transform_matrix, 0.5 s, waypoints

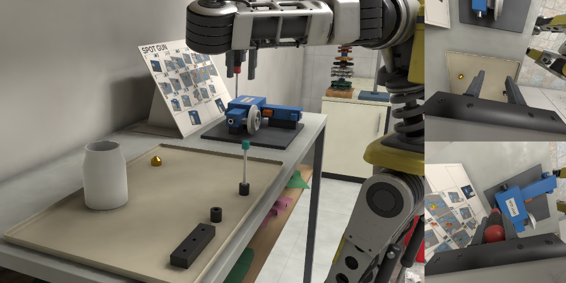R 551 -28 221, 1 -2 -100, -99 -14 -1, 29. L 329 231 223, 0 0 -100, -97 -26 0, 46. Base. Camera -328 1050 391, 64 -70 -31, -74 -68 1
right matrix: 0.141 -0.990 0.010 0.551 -0.990 -0.141 -0.020 -0.028 0.021 -0.007 -1.000 0.221; gripper: 0.029
left matrix: 0.257 -0.966 0.004 0.329 -0.966 -0.257 0.000 0.231 0.001 -0.004 -1.000 0.223; gripper: 0.046
base: 0.000 0.000 0.000

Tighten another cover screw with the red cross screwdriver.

right matrix: 0.198 -0.980 0.008 0.551 -0.980 -0.199 -0.017 -0.029 0.019 -0.005 -1.000 0.226; gripper: 0.019
